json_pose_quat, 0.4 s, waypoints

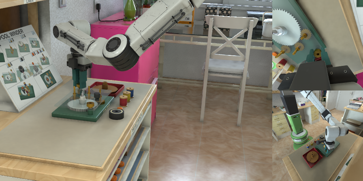R 804 -118 76, 0 0 -100, 91 -41 0, 25. Base. Camera 281 1294 554, 19 -93 -32, -98 -21 3
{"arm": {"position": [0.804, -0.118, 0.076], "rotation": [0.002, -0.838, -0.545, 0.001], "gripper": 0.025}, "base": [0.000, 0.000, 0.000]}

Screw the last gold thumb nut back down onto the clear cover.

{"arm": {"position": [0.803, -0.118, 0.075], "rotation": [0.001, -0.992, -0.123, 0.002], "gripper": 0.000}}
